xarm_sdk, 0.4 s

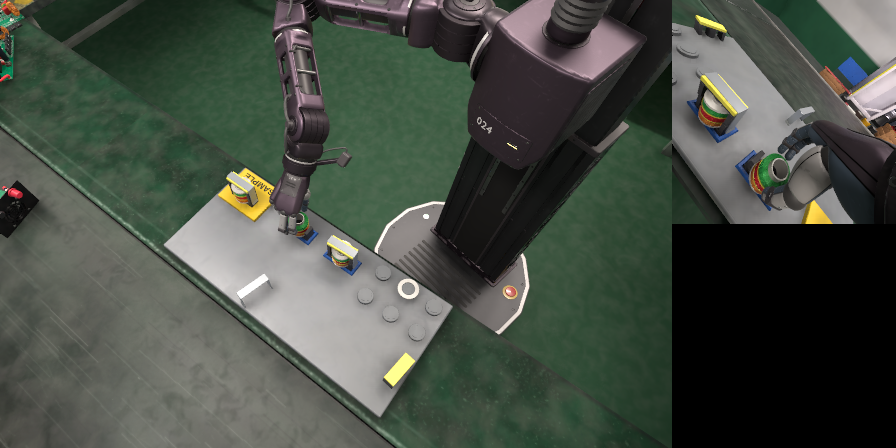R 440 -191 818, -1 -1 -100, 91 41 -2, 44, tips 13 11 104, 20 67 105, 5 67 105, -8 34 47, -18 35 43. Base. Camera 675 208 1617, -31 -37 -87, -76 65 0
arm.set_servo_cartesian([440.4, -191.1, 817.6, -179.1, 0.2, 114.3])
arm.set_gripper_position(459)
arm.move_thumb(13.0, 11.0, 104.5)
arm.move_index(19.9, 67.5, 105.3)
arm.move_middle(5.2, 66.8, 105.0)
arm.move_ring(-8.3, 34.5, 47.5)
arm.move_little(-18.5, 34.6, 43.3)
base.move(0.0, 0.0, 0.0)

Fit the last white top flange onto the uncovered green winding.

arm.set_servo_cartesian([432.4, -168.0, 853.4, -179.0, 0.2, 114.3])
arm.set_gripper_position(521)
arm.move_thumb(13.2, 8.3, 104.5)
arm.move_index(19.9, 71.0, 105.2)
arm.move_middle(5.2, 70.3, 105.0)
arm.move_ring(-8.3, 33.5, 53.5)
arm.move_little(-17.6, 33.3, 48.2)
base.move(-0.1, 0.0, 0.0)
